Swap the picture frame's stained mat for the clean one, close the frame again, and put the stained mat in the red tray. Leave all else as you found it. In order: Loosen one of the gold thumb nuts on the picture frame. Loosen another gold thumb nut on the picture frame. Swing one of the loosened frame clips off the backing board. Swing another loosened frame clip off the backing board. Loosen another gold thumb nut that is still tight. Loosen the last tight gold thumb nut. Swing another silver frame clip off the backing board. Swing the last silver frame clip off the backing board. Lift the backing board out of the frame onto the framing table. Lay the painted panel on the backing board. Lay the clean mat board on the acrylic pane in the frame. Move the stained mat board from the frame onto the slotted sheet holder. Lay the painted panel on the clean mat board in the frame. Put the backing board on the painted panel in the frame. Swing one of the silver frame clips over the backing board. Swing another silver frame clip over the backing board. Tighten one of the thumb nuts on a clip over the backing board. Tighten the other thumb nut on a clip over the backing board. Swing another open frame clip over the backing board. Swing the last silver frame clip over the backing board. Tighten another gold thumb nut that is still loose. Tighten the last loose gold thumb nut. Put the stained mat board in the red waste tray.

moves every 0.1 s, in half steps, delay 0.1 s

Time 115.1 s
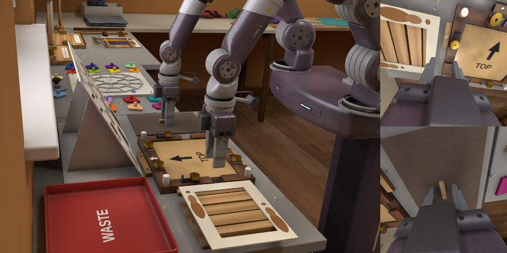C522 R487635595500600500471500596041e523517598 L520616488500600501471500596042e561504498

R502498499500502500487
L502498499
hold
hold
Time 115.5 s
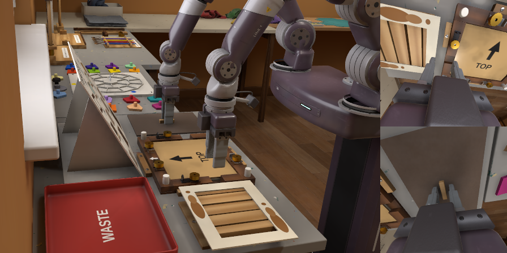C522 R487635595500600500472500596028e523518598 L520616488500600501471499596042e561504498

R503498501501500502472
hold
hold
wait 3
R502486499500500500500 L492498496498482501497
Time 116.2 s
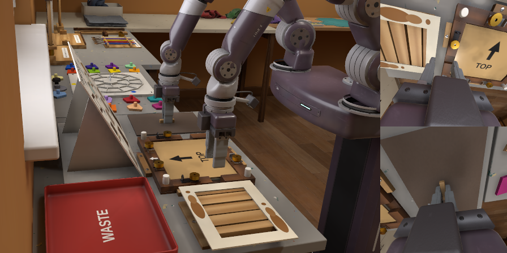C522 R487635596500600500472500596012e523517598 L520616488500600501471499596042e561504498

R501470497500498500500 L479498492498462501500
R502450493500496500500 L463498489500436500497
R507436483500490500500 L451498484500416500500
R514432458500474500500 L446498482498406501497
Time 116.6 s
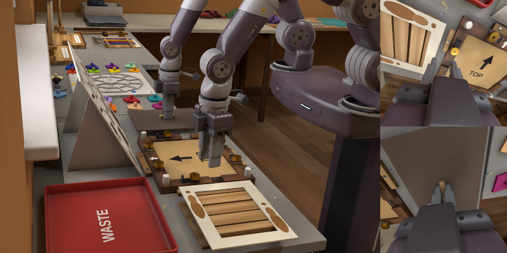C522 R487630595500600500471500596012e526513597 L515616487500600500447500585036e559506498

R523438434499456498500 L444498482498404501500
R528462411497442499500 L445498484498404501497
R530486398497434499500 L446498483499406503500
R533498393497432499500 L449498485499414503500
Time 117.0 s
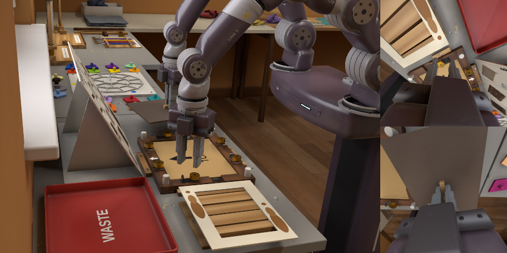C522 R491618582500600500444500583012e533505591 L503616483501600500405501530030e553512496

R533498393497430499500 L456498487501424502500
R535500392497430499500 L472498490500446500500
R535500392497430499500 L484498495498470501500
R535500392497430499500 L493498498499486503497
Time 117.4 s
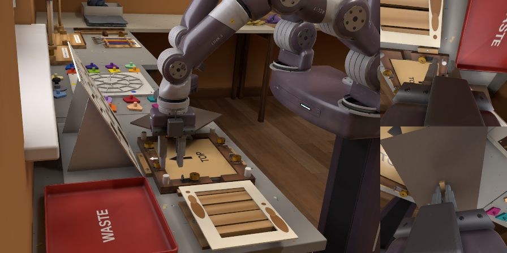C522 R497618560501600500411501546012e536506579 L494616480501600500403501476030e548518494

R533500393497430499500
R530500398496434499500
R529504407496440499500
R523512428497454499500 L503498501
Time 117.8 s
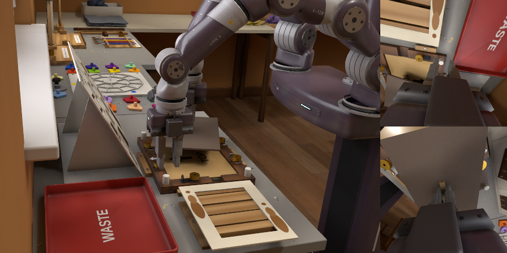C522 R504619537502600499400502497012e540509566 L493616480500600500405500470027e548518494

R515518449498468501500
R509520474498482501500
R504514492
R503508501
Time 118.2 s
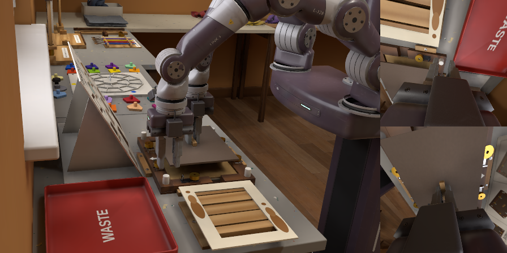C522 R507622526502600499404502472012e541514559 L493616480500600500405500470027e548518494

hold
R503498501
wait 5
R501498504
hold
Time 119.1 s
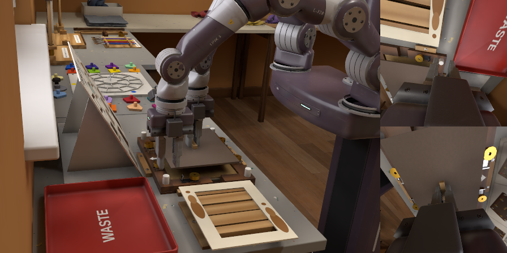C522 R507623525502600499404502471012e540514559 L493616480500600500405500470027e548518494

hold
hold
R501500502
R501504502
R503508503
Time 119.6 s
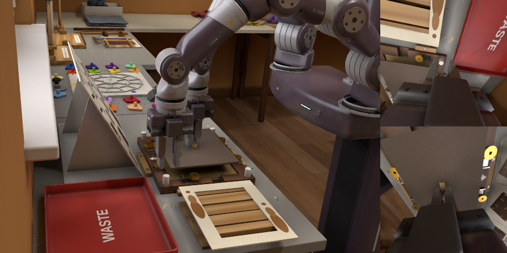C522 R507624526502600499404502471012e540514559 L493616480500600500405500470027e548518494

R503508503498498501500
R503506501
R504504499499500498500
R504504499499500496500
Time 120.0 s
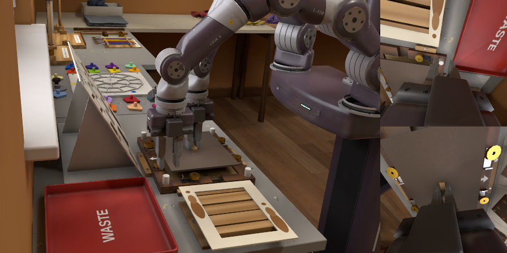C522 R507626526503600498404502471012e540516559 L493616480500600500405500470027e548518494

R504506499
R503506501
R503504501
R501504502
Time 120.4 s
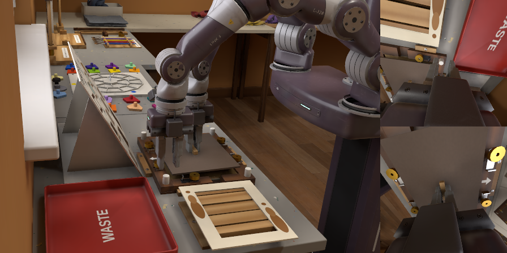C522 R508628526504600498404503471012e539517558 L493616480500600500405500470027e548518494

R501504502
R497500503
R495500506
R497502505501500502500
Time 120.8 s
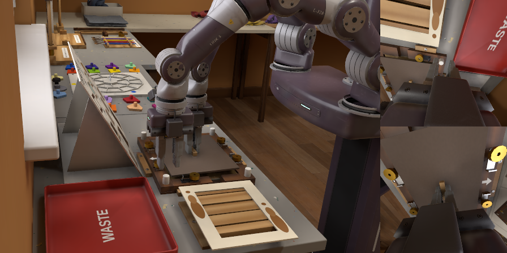C522 R507629526504600498404503471012e538518558 L493616480500600500405500470027e548518494

R501506502502500506500
R503508501502500508500
R503508501502500506519
hold
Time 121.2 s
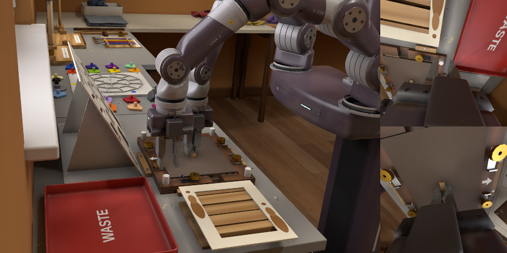C522 R507631526500600499404500471012e539519557 L493616480500600500405500470027e548518494

R503500501501500502500
hold
hold
hold
R503482501500500500497 L497500518
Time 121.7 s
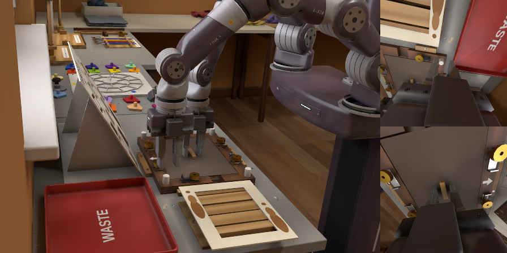C522 R507631526499600500404499471031e539519557 L493616480500600500405500470027e548518494

R509468503 L491500538
R535466518501500497500 L487504563
R560476537501500497500 L482510581
R571486546 L479516591500502500500
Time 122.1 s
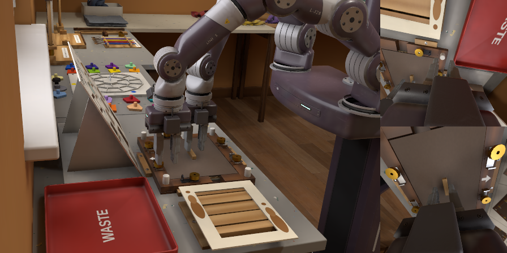C522 R510626527500600500404500471028e542514559 L491617487500600500405500470027e547519498

R574494548 L477522587
R569502545 L480528576
R559510540 L483530564
R542510526 L489524543
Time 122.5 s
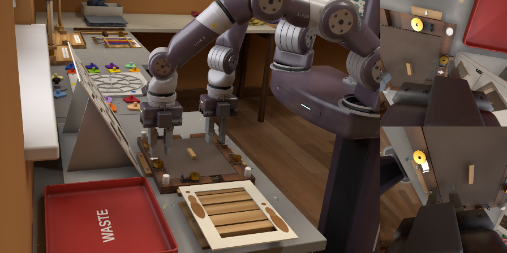C522 R525625537500600500404500471028e549507563 L486622505501600499404500471027e542524508

R526506515 L495516523
R513502506 L499508509
R505500503
hold
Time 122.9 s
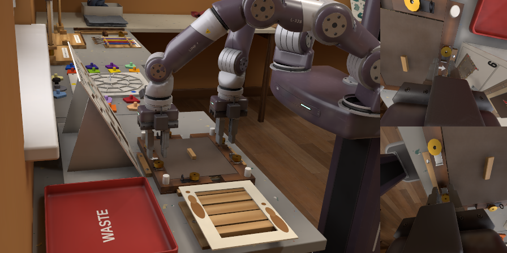C522 R531627541500600500404500471028e551506564 L484626511500600500404500471027e541528511

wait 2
R500500500 L500500500
R500504500 L500504500
R501508502 L500508500
R503510501 L500510500
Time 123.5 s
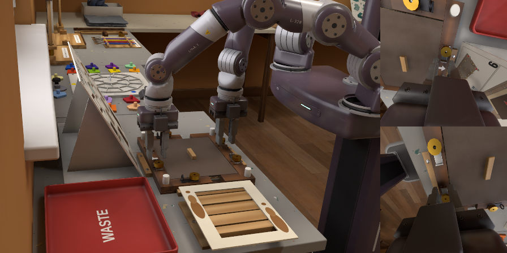C522 R531627541500600500404500471028e551507563 L484626511500600500404500471027e540529511

R502510499 L500510500
R502510499 L500510500
R500508500 L503508501
R501504502 L503504501
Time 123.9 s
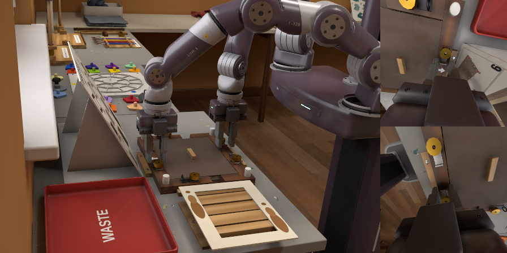C522 R531630541500600500404500471028e550509562 L484629511500600500404500471027e540531511

hold
R503500501
R502500499500500500473 L502498499500500500474
hold
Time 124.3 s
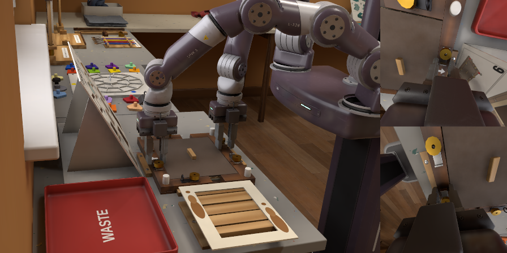C522 R531631541500600500404500471028e550509562 L484630511500600500404500471027e539531511

hold
hold
R502498499501502502500 L503498501500502500500
R498496501501514502500 L507498502500514500500
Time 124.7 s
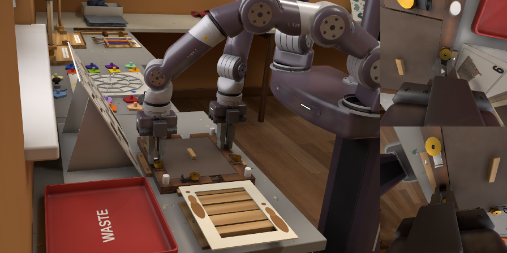C522 R531631541500600500404500471015e550509562 L484630511500600500404500471015e539531511

R494496500500530500500 L509496501500528500500
R491496499500536500500 L511496503500536500500
R491498499500538500500 L511496501500538500500
R492498501500538500500 L513498500500538500500
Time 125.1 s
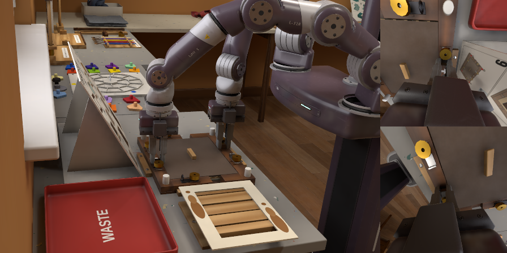C522 R529630541500600500401500488015e549509562 L485630511500600500401500488015e540530511

R492498501500540500500 L513498500500538500500
R492498501500538500500 L512498498500538500500
R492498501501538502500 L512498498500538500500
R492498502501538502500 L511496496500538500500
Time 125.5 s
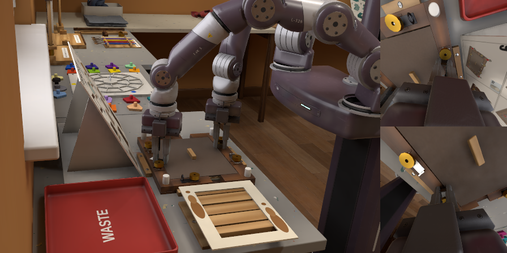C522 R527630541500600500401500517015e548510562 L487630511500600500401500517015e541528511

R493498504500538500500 L511496496500538500500
R493498504498538501500 L511498494500538500500
R493498504500538500500 L511498494500538500500
R494498506500538500500 L510498493500538500500
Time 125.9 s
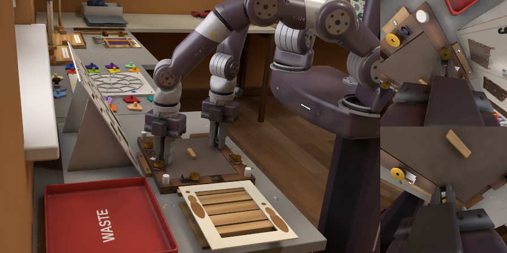C522 R525630541500600500410500544015e547510563 L489630511500600501410500544015e542527511

R494498506500538500500 L508498493498538501500
R494498506500538500500 L508498493498538501500
R494500506500538500500 L508498491500538500500
R494500508500538500500 L508498491500538500500
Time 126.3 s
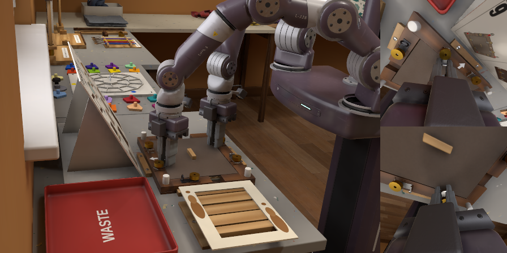C522 R523630542500600500426500568015e546510564 L491630510500600500426500568015e543525510

R496500508501538502500 L507500489498538501500
R496500508501538502500 L505502490498538501500
R496502508500538500500 L505502490500536500500
R497502509500538500500 L503502491500538500500
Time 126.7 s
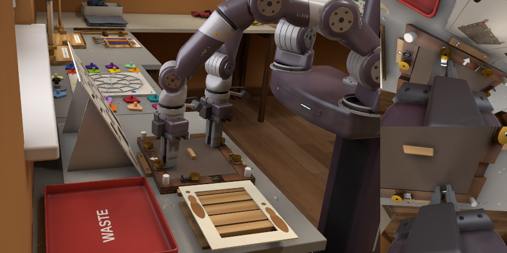C522 R522631544499600500448500586015e545510565 L493630508500600500449500586015e543525509

R497502509500536500500 L503504491500536500500
R499502509500528500500 L501504491498528501500
R500502506502516499500 L500504494498518501500
R501502502502504499500 L499504496498504501500
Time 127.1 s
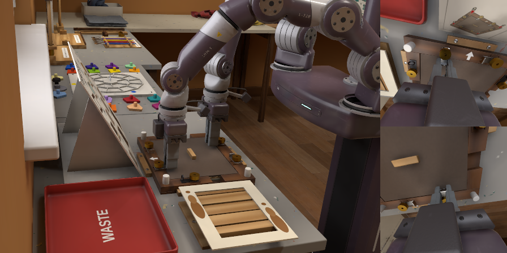C522 R521631546500600500472500596015e544510566 L493630506500600501472499596015e543525508

R502500499500494500500 L498502501500492500500
hold
R502498499500496500500
hold
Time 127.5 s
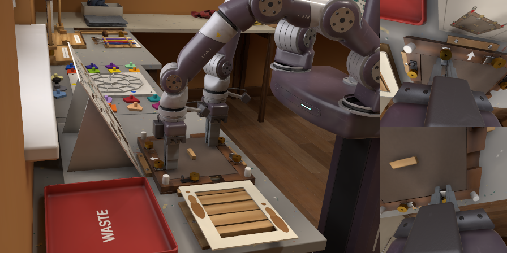C522 R521631546500600500472500596015e544510566 L493630506501600500472500596015e543525508

hold
L502498499500500500500
hold
hold
L501498502
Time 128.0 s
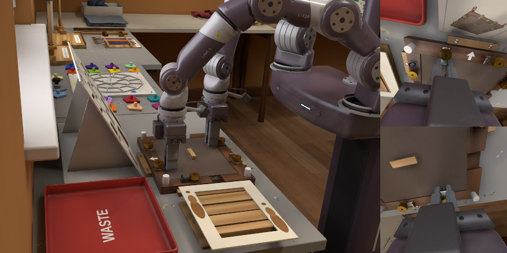C522 R521631546500600500471500596015e544510565 L493630506501600501472500596015e543525508

R502500499501500502521 L501498502500500500521
hold
hold
R501498502
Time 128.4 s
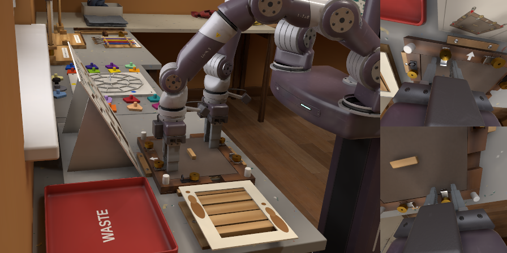C522 R521631546500600501471499596036e544510565 L493630506501600501472500596036e543525508

hold
R503492501 L500492500498498501500
R505484503 L497484499499498503500
R516482505500478500500 L486482496501486502500
R528486508500446500500 L474488491500470500500
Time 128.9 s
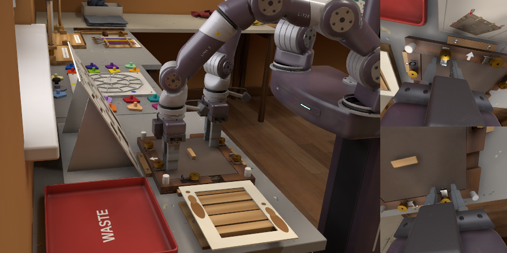C522 R521630546500600501471499596036e545509566 L493629506500600500471500596036e544524508

R532492509500416500500 L470494491500452500500
R528494508499396498500 L473496494498442501500
R521496506499386498500 L484496497498436501500
R512498505500384500500 L493496498500434500500
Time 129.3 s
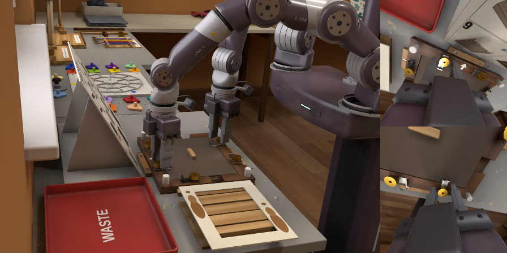C522 R527628547500600500425500566036e548506567 L487627504500600500443500582036e542527507

R505500503500386500500 L497498499500436500500
R503502501500390500464 L500500500498438501464
R502500499500422500500 L503500501498456501500
R502500499500464500500 L503500501501482502500
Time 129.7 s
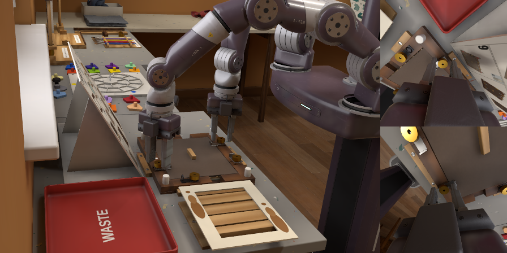C522 R528628548500600500401500488036e549506567 L486627504501600500412501547028e541528507

hold
hold
R503498503
R503498503500502500500
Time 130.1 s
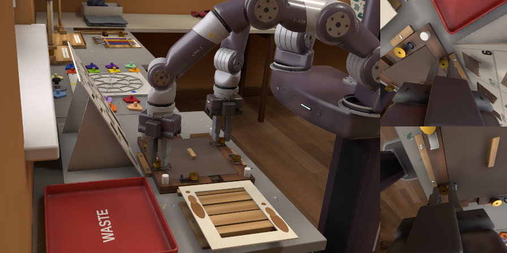C522 R528628548500600500404500473023e549506567 L486627504500600500408500540024e541528507

R503498503500536500500 L500500500500534500500
R503498503502584499500 L500500500500582500500
R503498503502612499500 L502500499500612500500
R503498503500618500500 L502500499500620500500
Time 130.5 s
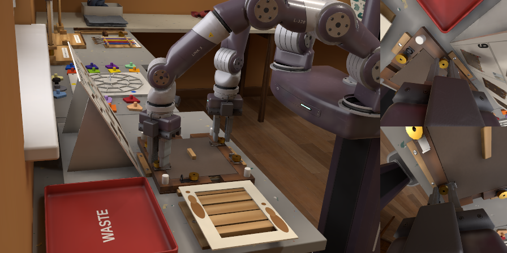C522 R528628548500600500400500501023e549506567 L486627504500600500422500563024e541528507

R503498503500620500500 L502500499500622500500
R503500503500622500500 L502500499500624500500
R503500503500622500500 L502500499502622499500
R503500503499620498500 L502500499502622499500
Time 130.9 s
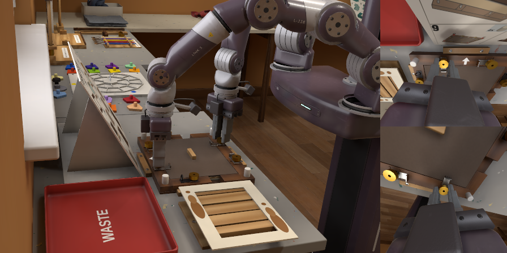C522 R528628548499600500436500577023e549506567 L486627504500600500499500600024e541528507

R503500503499620498500 L502500499502622499500
R503500503502622499500 L502500499500622500500
R503500503502622499500 L502500499500622500500
R503500503500620500500 L502500499502622499500
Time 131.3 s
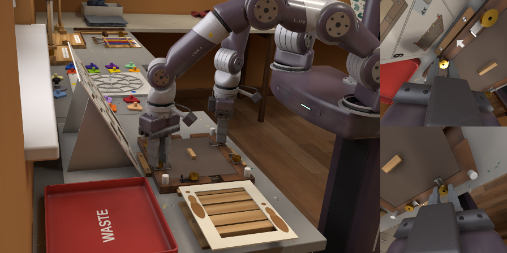C522 R528628548500600500519500598023e549506567 L486627504500600500577500564024e541528507

R503500503500620500500 L502500499502620499500
R503500503500622500500 L502500499502620499500
R503500503500622500500 L502500499500622500500
R503500503500622500500 L500500500500622500500
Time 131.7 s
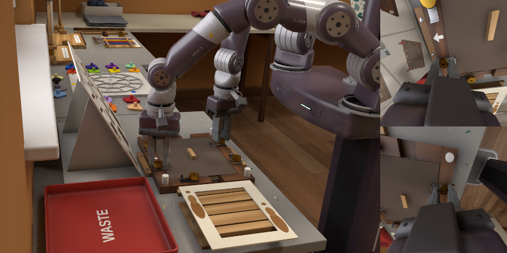C522 R528628548500600500587500549023e549506567 L486627504500600500598500481024e541528507

R503500503500620500500 L500500500500622500500
R503500503500620500510 L500500500501620502510
R503500503500588500500 L500500500501586502500
R500500500500540500500 L500500500500538500500
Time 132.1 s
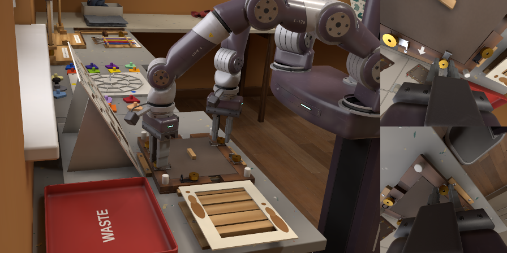C522 R528628548500600500593500464033e548506567 L486627504500600500547500412026e541528507

hold
R503498501500498500500 L503498501
R503496501500464500500 L503496501501464502500
R503494501500418500500 L503494501500416500500
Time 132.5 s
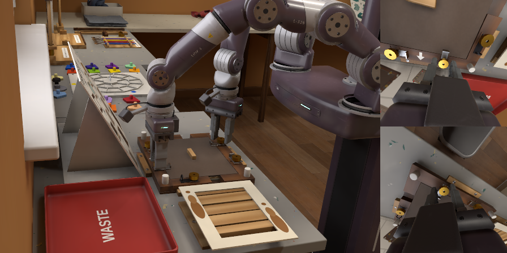C522 R528629548500600500586500449033e548507567 L486628504500600500532500405034e541528507

R502492499500388500500 L502492499498388501500
R502492499500380500500 L502490499498382501500
R500492500500380500500 L503492501500380500500
R501496502500380500500 L503496501500380500500
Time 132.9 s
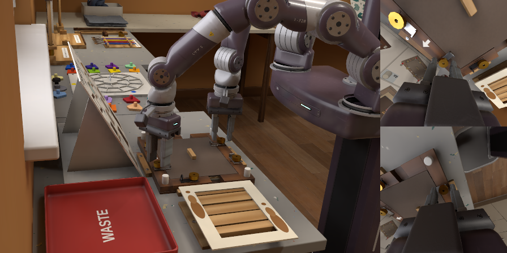C522 R528627548500600500598500518033e549506567 L486626504500600500586500450034e542527507

R501498502500380500500 L502498499500380500500
R502498499500380500500 L500498500497380499500
R502498499500380500500 L501500502497380499500
R502500499500380500500 L503500501500380500500
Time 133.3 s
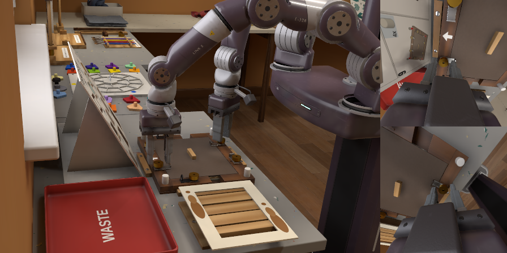C522 R528627548500600500548500588033e549505567 L486626504500600500594500535034e542527507

R501500502500380500500 L503498501500380500500
R503498501500380500500 L502498499500380500500
R503498501500380500500 L503498501498380501500
R502498499500380500500 L503498501498380501500
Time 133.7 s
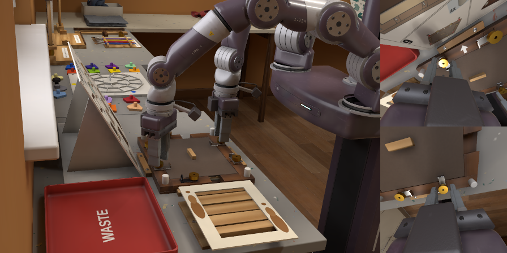C522 R528627548500600500463500593033e549505567 L486626504500600500532500595034e541527507

R501498502500380500500 L503498501500380500500
R501498502500378500500 L502498499500380500500
R502500499500380500500 L502498499500380500500
R502500499500380500500 L503498501500380500500
